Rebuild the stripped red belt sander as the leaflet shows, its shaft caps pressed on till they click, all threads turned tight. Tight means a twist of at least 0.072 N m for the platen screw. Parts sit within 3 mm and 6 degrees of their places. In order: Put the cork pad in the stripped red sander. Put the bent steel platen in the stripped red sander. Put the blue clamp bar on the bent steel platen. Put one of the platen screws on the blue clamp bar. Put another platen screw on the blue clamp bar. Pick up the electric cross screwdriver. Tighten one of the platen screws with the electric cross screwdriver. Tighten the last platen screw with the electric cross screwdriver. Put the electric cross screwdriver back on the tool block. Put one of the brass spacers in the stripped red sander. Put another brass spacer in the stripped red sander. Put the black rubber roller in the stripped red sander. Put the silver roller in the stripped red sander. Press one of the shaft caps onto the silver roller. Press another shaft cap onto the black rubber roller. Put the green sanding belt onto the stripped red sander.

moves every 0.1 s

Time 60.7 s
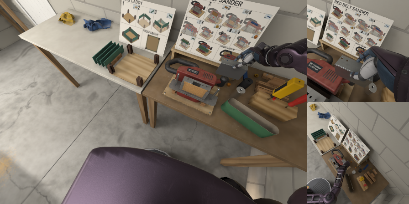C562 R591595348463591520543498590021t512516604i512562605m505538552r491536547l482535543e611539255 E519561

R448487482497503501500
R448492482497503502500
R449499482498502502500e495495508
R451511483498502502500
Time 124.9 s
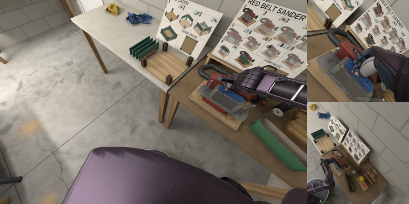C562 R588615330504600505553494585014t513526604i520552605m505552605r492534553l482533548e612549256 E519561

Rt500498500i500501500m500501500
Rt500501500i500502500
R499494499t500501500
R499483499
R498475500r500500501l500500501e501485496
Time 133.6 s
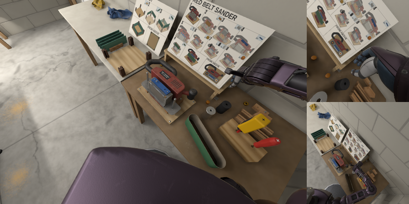C562 R590605329504600505554494584018t513524604i520554606m505555606r492533556l482533550e613544253 E519561

R540521491499505501500
R547524489499506501500
R549526489499507501500e506510481
R549526489499507500500e504508486
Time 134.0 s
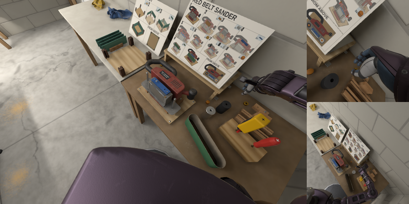C562 R612617325502600502562497579018t513524604i520555606m505555606r492533556l482533550e615549245 E519561

R550526489500507500500e503507489
R550526489500507500500
R550526489500507501500
R549526490499506501500
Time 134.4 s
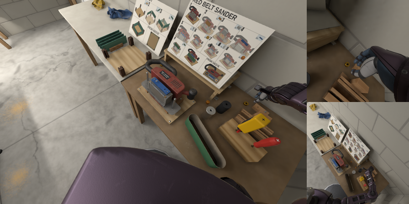C562 R633628320501600501569498572018t513524604i520555606m505555606r492533556l482533550e616553242 E519561

R550525490499507500500
R550525490499507500500
R547525490500507500500
R543525491500506500500
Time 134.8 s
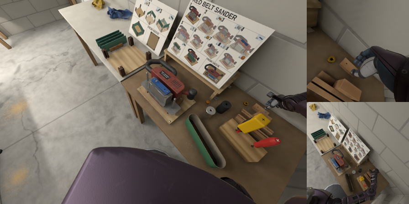C562 R653639316500600500576500565018t513524604i520555606m505555606r492533556l482533550e614559246 E519561

R531523495500504500500
R516520499
R505514501
R501507501
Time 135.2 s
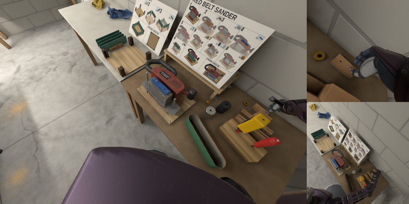C562 R660647315499600500577500564018t513524604i520555606m505555606r492533556l482533550e611567252 E519561

R499503501
hold
R498500500
hold
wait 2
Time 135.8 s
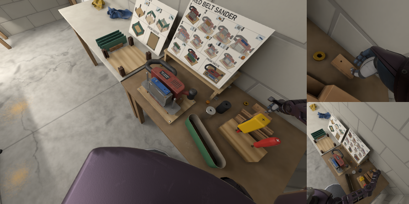C562 R660647316500600500577500564018t513524604i520555606m505555606r492533556l482533550e610568253 E519561

R497505499e498502504
R496510498500501500500
R497511499
R498508499
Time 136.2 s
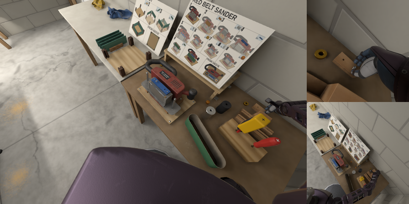C562 R660651315500600500578500563018t513524604i520555606m505555606r492533556l482533550e609570255 E519561

R499504499
R498501499
hold
Rt500505500i500494500m500495500
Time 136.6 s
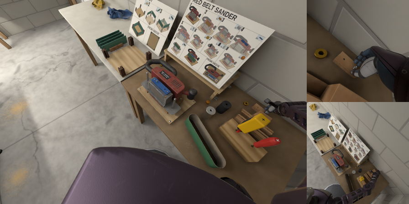C562 R660652316500600500578500563018t513524604i520555606m505554605r492533556l482533550e609571255 E519561

hold
Rt500505500i500493500m500494500
Rt500503500i500496499m500498500
Rt500503499i500496499m500498499r500500499l500500499
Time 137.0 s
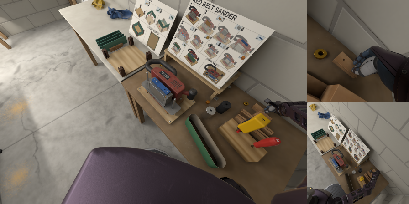C562 R660652316500600500578500563007t513530605i520549606m505549606r492533556l482533550e609571255 E519561

Rt500503499i500496499m500498499r500500498l500500498
hold
Rr500501498
hold
Rl500500499
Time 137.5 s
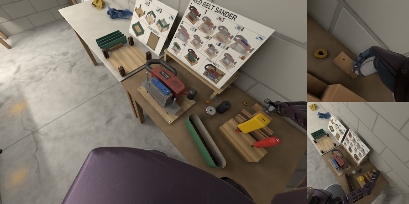C562 R660652316500600500578500563004t513531604i520547605m505548605r492534553l482533548e609571255 E519561

hold
hold
R498498499
R498494499
R498491499
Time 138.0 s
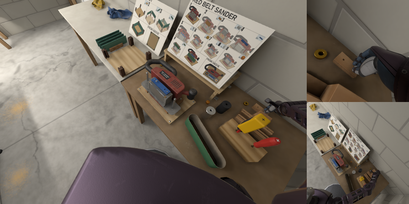C562 R660651316500600500578500563004t513531604i520547605m505548605r492534553l482533547e609570255 E519561

R498490499
R498488499
R498487499
R498491499
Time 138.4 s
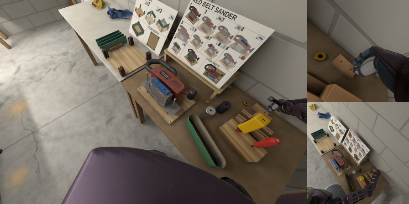C562 R660646316500600500578500563004t513531604i520547605m505548605r492534553l482533547e611567253 E519561

hold
hold
hold
R484492504500497499500
R469486508501494499500
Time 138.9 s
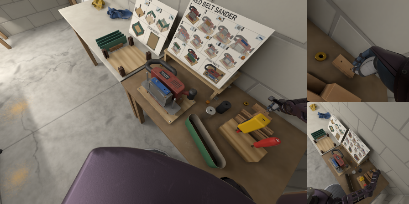C562 R658645316500600500577500564004t513531604i520547605m505548605r492534553l482533547e612565251 E519561

R456481511501491499500
R451480512501490500500e506483489
R448478513501490500500e504483493
R448479514501490500500
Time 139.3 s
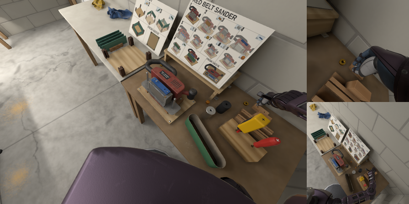C562 R639637321501600502568498574004t513531604i520547605m505548605r492534553l482533547e614558247 E519561

R448479514501489499500
R449480513500489499500
R448478514501489500500
R449479514501490500500e498490509
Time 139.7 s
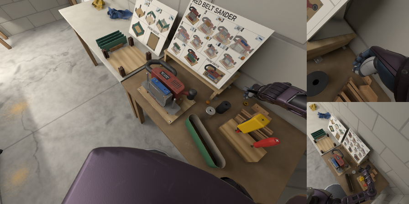C562 R618629327502600503556496583004t513531604i520547605m505548605r492534553l482533547e615555247 E519561

R448478514501490500500
R449478514500490500500
R449479514501489500500
R449480513501489500500e492491519
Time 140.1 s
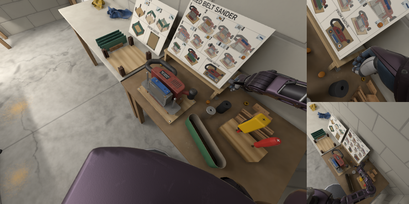C562 R597619333502600505543494590004t513531604i520547605m505548605r492534553l482533547e613550253 E519561

R449479513501490500500e490490522
R449478514501490500500e488490524
R449479514501489500500e486489525
R450479513501489500500
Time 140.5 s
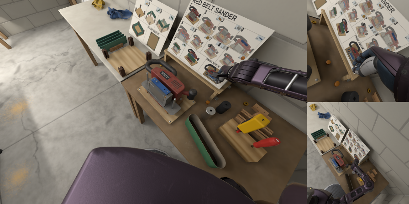C562 R576611339502600507529493596004t513531604i520547605m505548605r492534553l482533547e608546263 E519561

R456481511501491500500
R462484510501493500500
R474490506501495500500
R484493504501497500500
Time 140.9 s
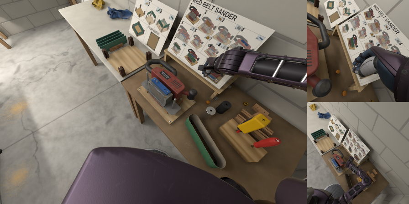C562 R561605343501600508518492598004t513531604i520547605m505548605r492534553l482533547e603543270 E519561

R492496501
R495498501500499500500
R497499500
hold
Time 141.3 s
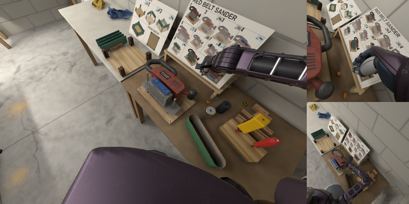C562 R559604344501600509517491598004t513531604i520547605m505548605r492534553l482533547e602543272 E519561

Rt500502500
hold
hold
Rm500498500
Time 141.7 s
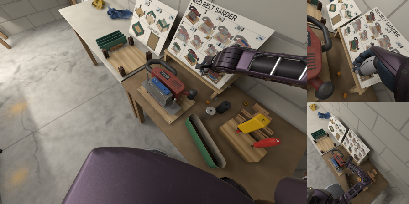C562 R559604344501600509517491598004t513531604i520547605m505548605r492534553l482533547e602543272 E519561

Rt500503499
Ri500498499 B499505497
B496514490
Rm500498499 B493524483
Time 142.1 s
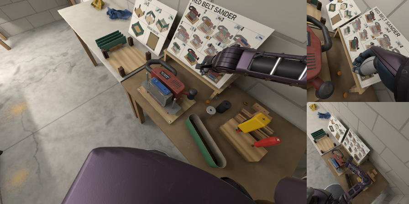C562 R559604344501600509517491598003t513531604i520546605m505547605r492534553l482533547e600543272 E519561

Ri499499500 B491533477
B490542471
B488550464
B486557459
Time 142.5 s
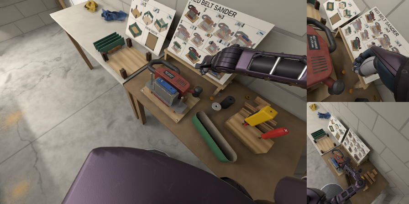C562 R559604344501600509517491598003t513531604i520547605m505547605r492534553l482533547e601543272 E519561

B485562457
B484566454
B484568452
B484569451
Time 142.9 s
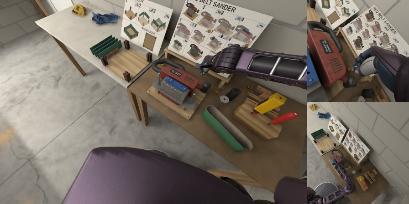C562 R559604344501600509517491598003t513531604i520547605m505547605r492534553l482533547e602543272 E519561

B484568452
B485566453
B486562457
B486557460
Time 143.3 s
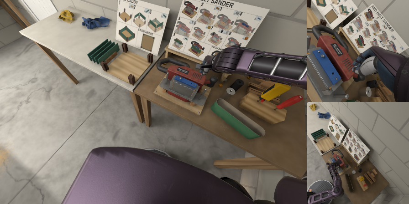C562 R559604344501600509517491598003t513531604i520547605m505547605r492534553l482533547e602543272 E519561

B487550464
B489542470
B492534477
B494524483
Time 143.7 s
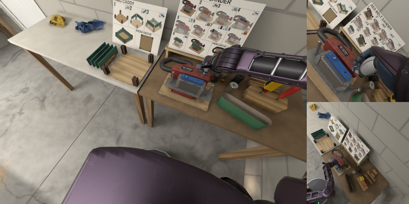C562 R560604344501600509517491598003t513531604i520547605m505547605r492534553l482533547e603543272 E519561

B496513490
hold
hold
hold
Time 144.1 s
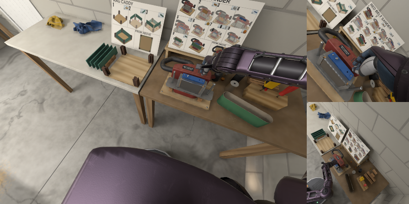C562 R559604344501600509517491598003t513531604i520547605m505547605r492534553l482533547e602543272 E519561

hold
hold
hold
hold
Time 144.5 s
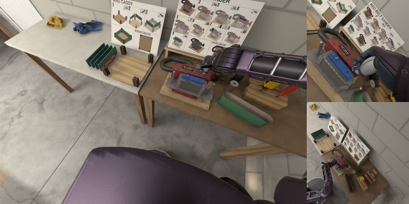C562 R559604344501600509517491598003t513531604i520547605m505547605r492534553l482533547e602543272 E519561

hold
R500509500
R500518500500499500500
R500519500
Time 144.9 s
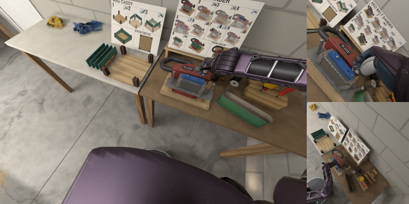C562 R559608344501600508516491598003t513531604i520547605m505547605r492534553l482533547e602545272 E519561

R500513499
R500508499
R499504499
R499502500
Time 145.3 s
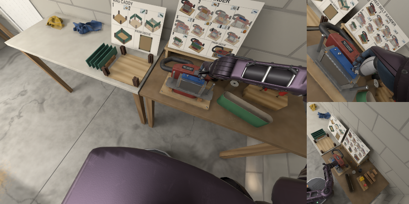C562 R560612344501600509516491598003t513531604i520547605m505547605r492534553l482533547e602548272 E519561

hold
hold
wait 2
R498501499
R498503499
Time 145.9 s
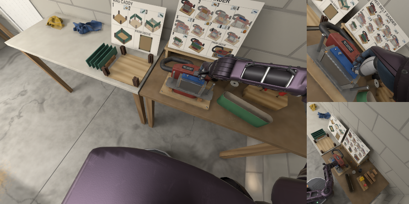C562 R560613344501600509516491598003t513531604i520547605m505547605r492534553l482533547e602549272 E519561

R498503499
R498503499
hold
R499502499
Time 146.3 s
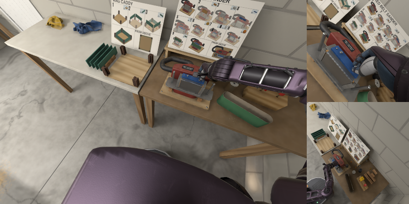C562 R560614344501600509516491598003t513531604i520547605m505547605r492534553l482533547e602549272 E519561

hold
R499501499
hold
hold
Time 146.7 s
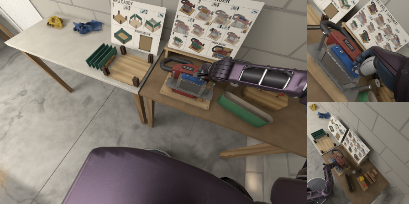C562 R560614344501600509516491598003t513531604i520547605m505547605r492534553l482533547e602550272 E519561

hold
R499501500
hold
R498501499
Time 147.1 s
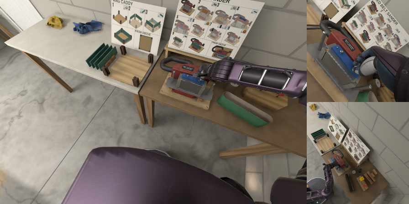C562 R560615344501600509516491598003t513531604i520547605m505547605r492534553l482533547e602550272 E519561

R498501499
R498502499
hold
R499501499
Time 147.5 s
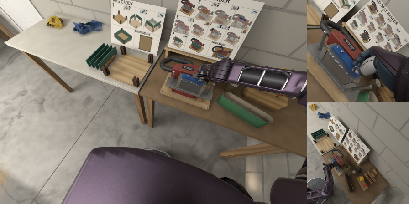C562 R559615344501600509516491598003t513532604i520547605m505547605r492534553l482533547e602551273 E519561

hold
hold
Rt500501500i500499500m500499500
Rt500499500i500499500m500499500
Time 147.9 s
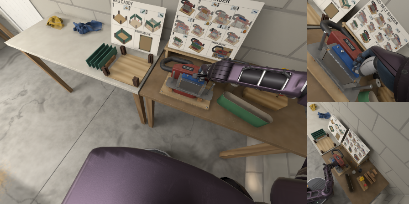C562 R560615344501600509516491598003t513532604i520547606m505547605r492534553l482533547e602551273 E519561

Rt500498500i500502500m500502500
Rt500495500i500504500m500504500
Rt500493500i500508499m500507499r500500501l500500501
Rt500492501m500506500
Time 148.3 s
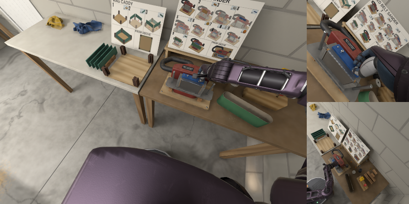C562 R560615344501600508516492598013t513527604i520552605m505552605r492534553l482533548e602551272 E519561

Rt500492501i500504500r500500502
Rt500498500m500501500l500500502
R499495500t500501500
R499488500
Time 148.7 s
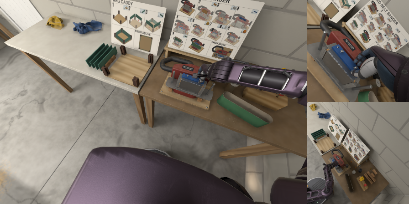C562 R560614344501600509516491598019t513524604i520555605m505554605r492534555l482533550e602550272 E519561

R499483499e501487498
R498483499
R498487499
hold
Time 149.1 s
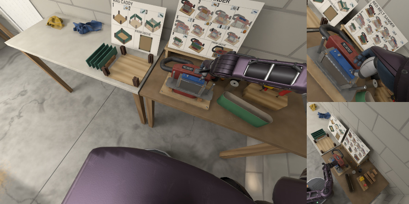C562 R559609344501600509516491598018t513524605i520555605m505554605r492534555l482533550e602546272 E519561

hold
hold
hold
R500508500
R501515501
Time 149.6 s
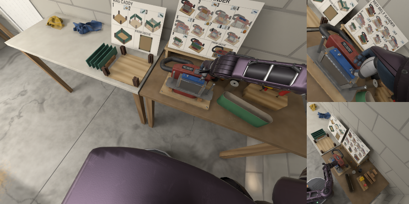C562 R560611344501600508516491598018t513524605i520555605m505554605r492534555l482533550e602547272 E519561

R501516501
R499511500
R498506499
R497503500
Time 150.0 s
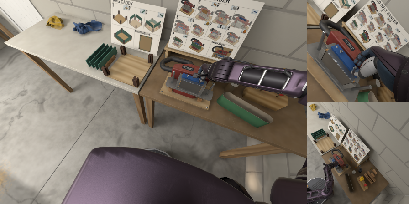C562 R560615344501600508516491598018t513524605i520555605m505554605r492534555l482533550e602550272 E519561

hold
hold
hold
Rt500505500i500495500m500496500
hold
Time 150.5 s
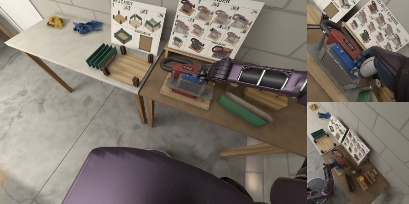C562 R560615345501600509516491598014t513526605i520552606m505552605r492534555l482533550e601551273 E519561

Rt500505500i500494500m500496500
Rt500500499i500496500m500495500
Rt500504499i500499500m499500500l501500499
R499500500m500501500r500500499
Ri500501499r500500498l500500498
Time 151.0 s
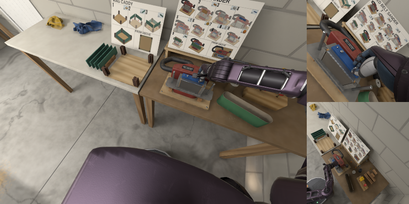C562 R560615344501600509516491598010t513527605i520548605m505550605r492534555l482533549e601550273 E519561

Rt500504499
Rl500500499
hold
hold
hold
Rr499500499
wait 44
R498500500
R497500501
